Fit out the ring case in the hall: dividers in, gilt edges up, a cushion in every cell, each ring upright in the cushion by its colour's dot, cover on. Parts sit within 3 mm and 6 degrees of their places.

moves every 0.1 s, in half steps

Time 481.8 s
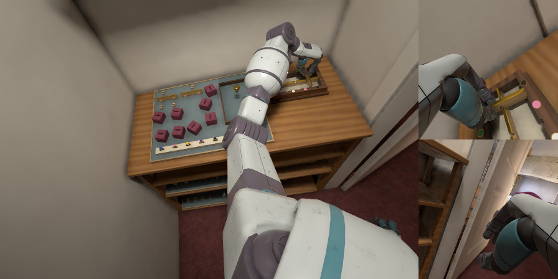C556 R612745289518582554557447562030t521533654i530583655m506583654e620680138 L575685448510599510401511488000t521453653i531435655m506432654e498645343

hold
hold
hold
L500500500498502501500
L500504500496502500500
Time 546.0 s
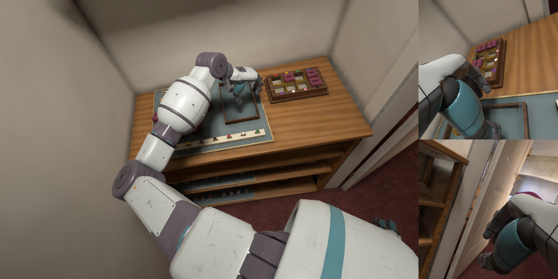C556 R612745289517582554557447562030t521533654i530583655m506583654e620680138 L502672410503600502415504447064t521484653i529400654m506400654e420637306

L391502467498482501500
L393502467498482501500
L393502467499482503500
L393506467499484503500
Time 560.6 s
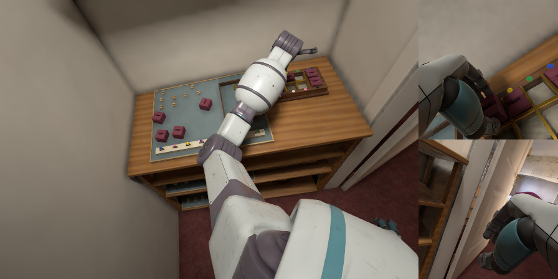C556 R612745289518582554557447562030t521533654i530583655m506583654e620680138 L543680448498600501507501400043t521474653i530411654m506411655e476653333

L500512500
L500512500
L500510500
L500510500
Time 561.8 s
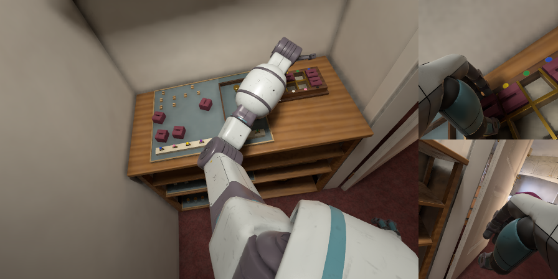C556 R612745289518582554557447562030t521533654i530583655m506583654e620680138 L543686448498600502507502400043t521475653i530411654m506411655e476655331

hold
L500506500t501491499i500505499m500503499
Lt500499500i500500501m500500501
L500504500t500501500i500499500m500499500
hold
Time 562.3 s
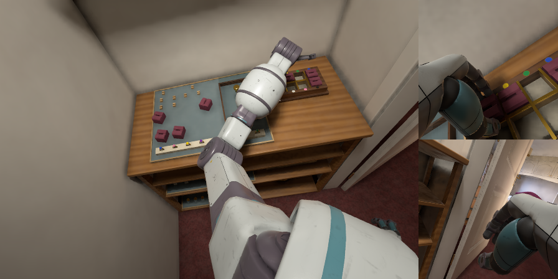C556 R612745289518582554557447562030t521533654i530583655m506583654e620680138 L543686448498600502507502400046t521477653i530411655m506410655e476655331

Lt500500499i500498500m500498500
Li500498500m500498500
Lt500504500i500493500m500494500
L498502501t500508500i500488500m500489499
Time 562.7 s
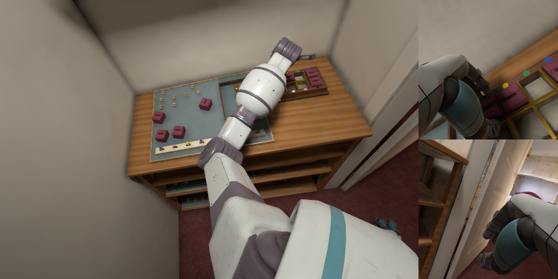C556 R612745289518582554557447562030t521533654i530583655m506583654e620680138 L543686448498600502507502400049t521478653i530409654m506408655e476655331

L494482501i500487500m500488499
L483460497500502500500t500503500i500490500m500493500
L456446489500508500500i500498500m500500501
L427448480500512500500i500503500
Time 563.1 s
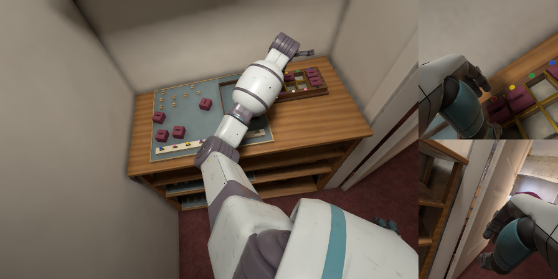C556 R612745289518582554557447562030t521533654i530583655m506583654e620680138 L539679447498600502504502400067t521484653i530396654m506397654e472653331

L408448475500514500500m500503500e402474482
L401450474499516498500
L399454475497516499500
L398458473497516499500
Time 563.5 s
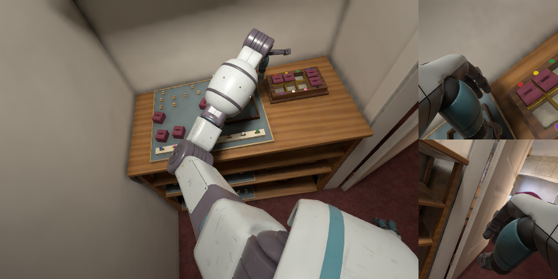C556 R611745289518582554557447562030t521533654i530583655m506583654e620680138 L519669442498600503493503400064t521484653i530400654m506400654e451648326

L396466474499516498500
L394474473499516498500
L391486472499518498500
L391496472499518498500
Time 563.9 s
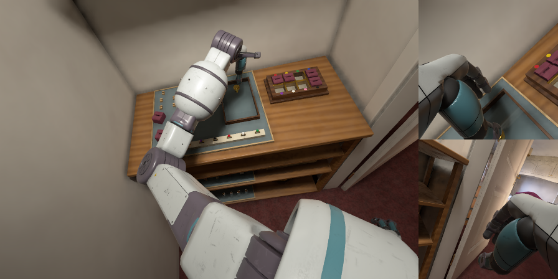C556 R612745289517582554557447562030t521533654i530583655m506583654e621680138 L497663436499600503481503402064t521484653i530400654m506400654e431640317

L393512471498518501500
L396526472500518500500
L399542475499518498500
L404552477499516498500e468508442
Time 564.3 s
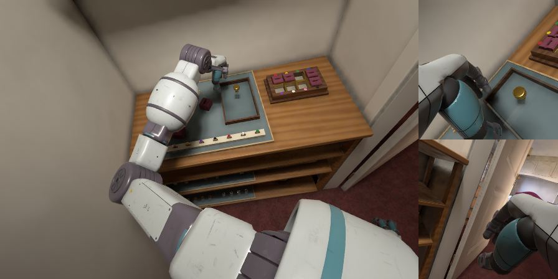C556 R612745289517582554557447562030t521533654i530583655m506583654e621680138 L475668430500600503468503405064t521484653i530400654m506400654e417636303

L411560478500514500500
L421562480500512500500
L441552485498508501500
L461536491498504501500
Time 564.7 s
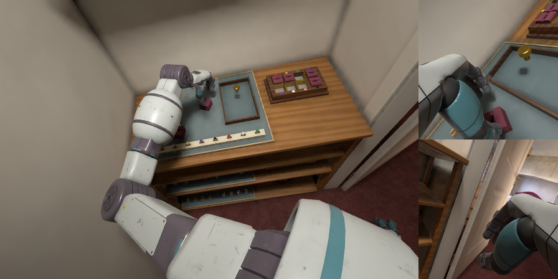C556 R612745289518582554557447562030t521533654i530583655m506583654e620680138 L458680426501600503459503409064t521484653i530400654m506400654e414639294

L481518496
hold
hold
hold
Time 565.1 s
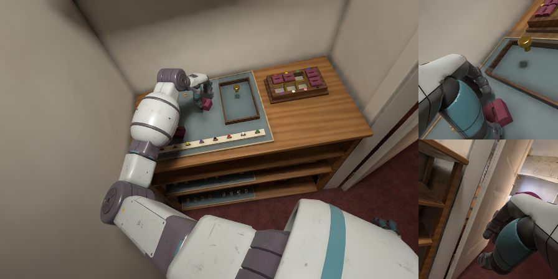C556 R612745289518582554557447562030t521533654i530583655m506583654e620680138 L456682425501600503459503409064t521484653i530400654m506400654e413639293

L503516501t500497500i500503500m500503500
L504530500t500495500i500505500m500505500
L503536501m500505500
L500528500502498499500t500496500i500505500m500505500
